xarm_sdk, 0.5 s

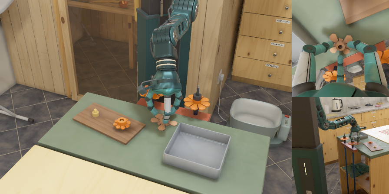R 405 -270 916, 3 -3 -100, -94 34 -3, 45, tips 0 -31 152, 26 15 152, -27 15 152. Base. Camera 1161 -687 1576, -75 35 -57, 42 91 1
arm.set_servo_cartesian([405.5, -270.2, 916.2, -178.0, -0.9, -109.7])
arm.set_gripper_position(258)
arm.move_thumb(0.0, -30.7, 152.3)
arm.move_index(26.4, 15.3, 152.4)
arm.move_middle(-26.8, 15.5, 152.3)
base.move(0.0, 0.0, 0.0)

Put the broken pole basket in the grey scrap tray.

arm.set_servo_cartesian([405.5, -269.8, 898.4, -180.1, 0.0, -109.7])
arm.set_gripper_position(261)
arm.move_thumb(0.0, -30.4, 152.2)
arm.move_index(26.7, 15.4, 152.5)
arm.move_middle(-27.0, 15.4, 152.3)
base.move(-0.1, 0.0, 0.0)
